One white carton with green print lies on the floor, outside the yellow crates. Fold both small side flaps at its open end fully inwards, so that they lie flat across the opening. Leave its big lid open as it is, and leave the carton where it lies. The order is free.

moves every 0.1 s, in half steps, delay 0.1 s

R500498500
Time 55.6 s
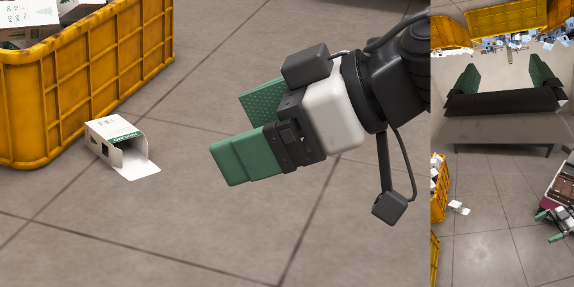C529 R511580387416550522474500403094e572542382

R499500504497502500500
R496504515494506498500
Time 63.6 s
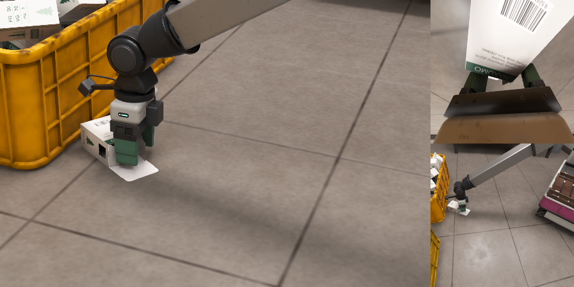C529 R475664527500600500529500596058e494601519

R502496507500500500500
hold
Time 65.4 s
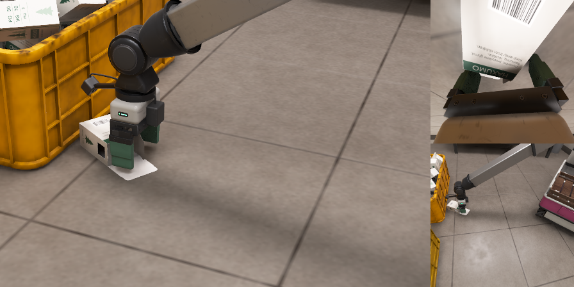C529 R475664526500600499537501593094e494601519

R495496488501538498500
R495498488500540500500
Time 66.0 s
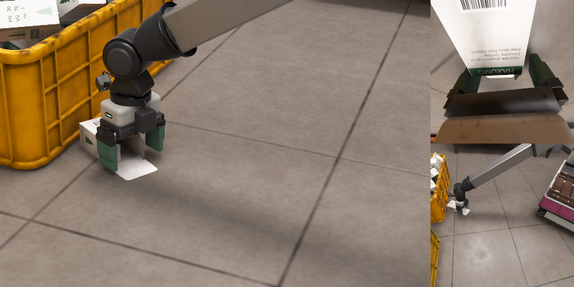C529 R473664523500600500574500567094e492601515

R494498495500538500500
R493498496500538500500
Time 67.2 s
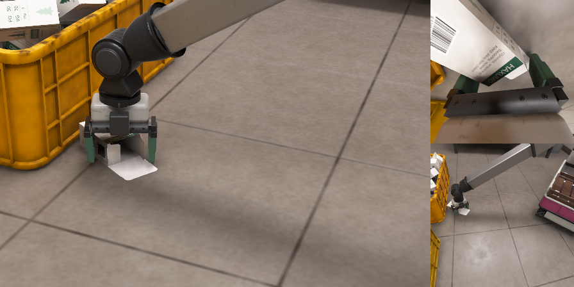C529 R469664522500600500600500506092e488601515

R491498498500500500500
R490496499500500500494
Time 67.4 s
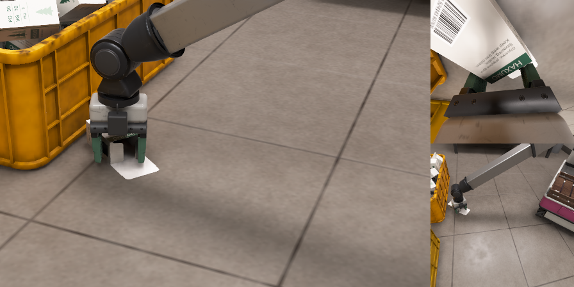C529 R468664522500600500600500506064e487601514

R492496501
R493498499
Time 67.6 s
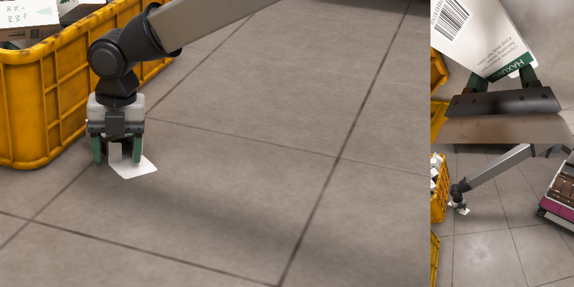C529 R467664522500600500600500506058e487601514

R496498499500500500494
hold
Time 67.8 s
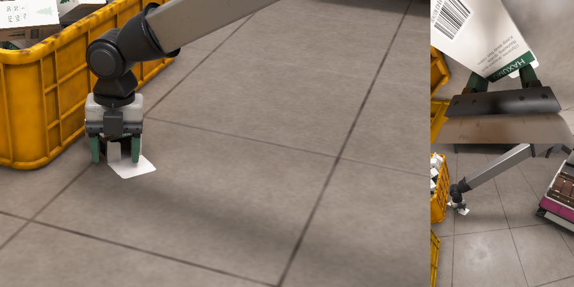C529 R466664522500600500600500506052e486601514

R500496500500500500540
R500496500500500500540
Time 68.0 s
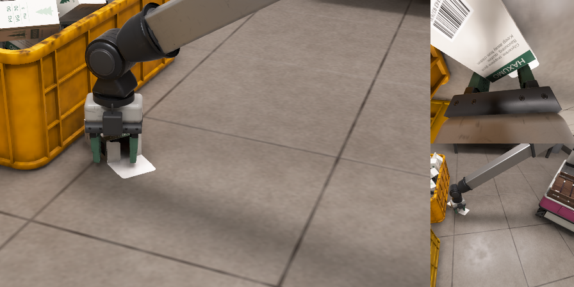C529 R466664522500600500600500506052e486601514

R500496500500500500540
R500498500500500500538
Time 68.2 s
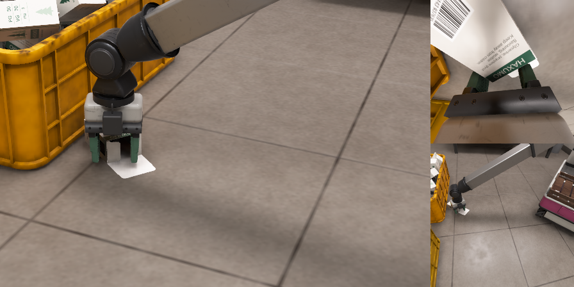C529 R466664522500600500600500505072e486601514

hold
hold
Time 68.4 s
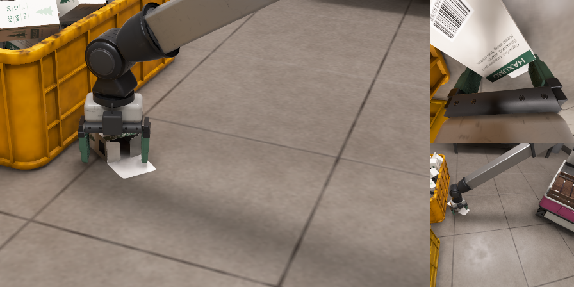C529 R466664522500600500600500506094e486601514

R500496500
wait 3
R500486500
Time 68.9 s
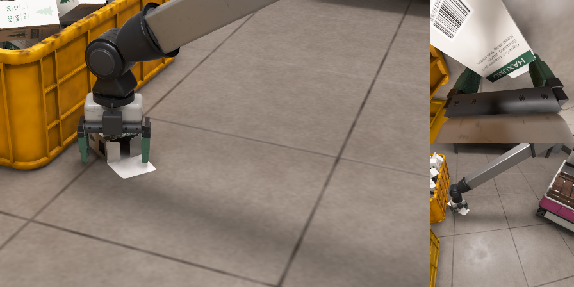C529 R466664522500600500600500506094e486601514

R500474500502502501500
R500470500503512505500
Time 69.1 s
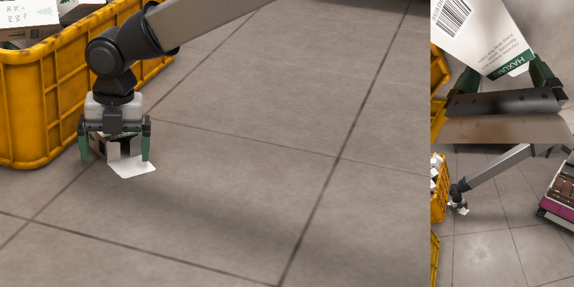C529 R466662522500600500600500505094e486599514

R499472502505522512500
R500474503507528516500
